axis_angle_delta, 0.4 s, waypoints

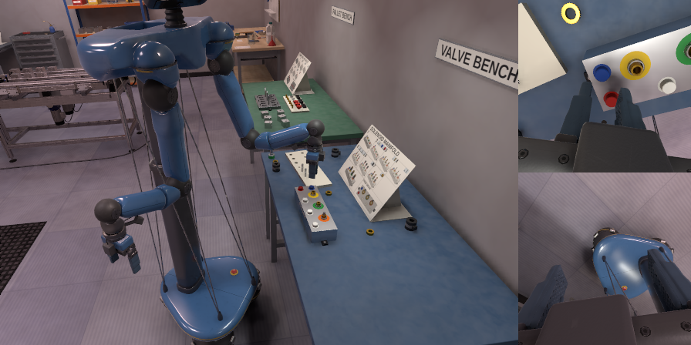R 43 -514 114, 0 0 -100, -99 12 0, 94. L 508 207 144, 0 0 -100, 0 -100 0, 30. Base. Camera 798 -1105 959, -33 79 -52, 93 37 -3

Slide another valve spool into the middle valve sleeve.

right position: 0.0 0.0 0.0
left position: -7.1 14.1 -3.1; rotation: 0.79 0.61 0.04 0.3
base: 0.0 0.0 0.0
